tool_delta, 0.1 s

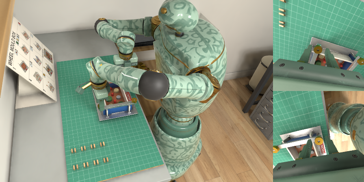R -11 771 891, 0 100 0, 96 0 29, 42. L -115 771 683, 0 100 0, -38 0 93, 42. Base. Camera 867, 4 70 71, 100 -6 0

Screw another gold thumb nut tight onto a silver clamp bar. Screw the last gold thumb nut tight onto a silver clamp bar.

R500499502500500439500 L500498502500500439500 B500500500
